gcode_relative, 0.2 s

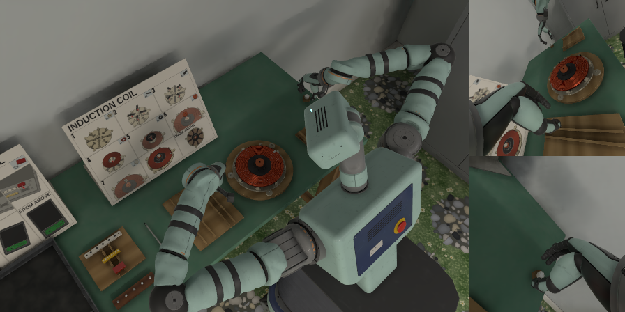R 528 -271 824, -1 1 -100, 100 1 -1, 36, tips 13 15 105, 20 64 105, 6 64 106. L 427 213 878, -1 0 -100, -57 82 0, 15, tips 13 -20 105, 12 -59 105, 6 -37 62. Base. Camera -51 561 1960, 41 -35 -84, -65 -76 0

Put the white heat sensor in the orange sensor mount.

T1 G91 G1 X5.7 Y-17.0 Z-12.5 A-0.1 B-0.3 C-0.6 S36.2
T2 G91 G1 X-0.1 Y-0.4 Z0.1
